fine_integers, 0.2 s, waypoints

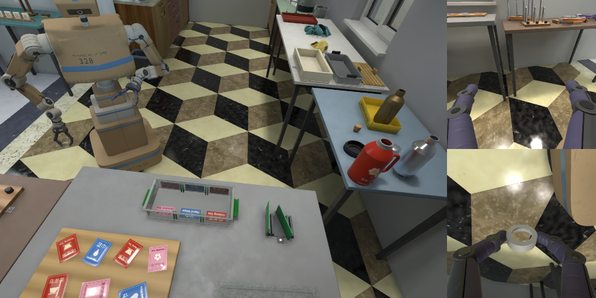R 73 -386 361, 25 -9 -96, 34 94 0, 39, tips 0 -28 146, 0 28 146. L 360 54 773, 65 -70 -29, -73 -68 3, 126, tips 0 74 146, 0 -74 146. Base. Camera 1623 -59 1552, -59 39 -71, 51 86 6
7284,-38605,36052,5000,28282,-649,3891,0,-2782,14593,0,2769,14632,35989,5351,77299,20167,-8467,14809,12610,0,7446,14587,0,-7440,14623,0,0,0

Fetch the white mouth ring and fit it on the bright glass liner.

7234,-38521,38129,4999,28281,-653,2401,0,-1879,14339,0,1486,14312,35967,5308,79378,20161,-8477,14818,12610,0,7451,14587,0,-7443,14606,6,3,3
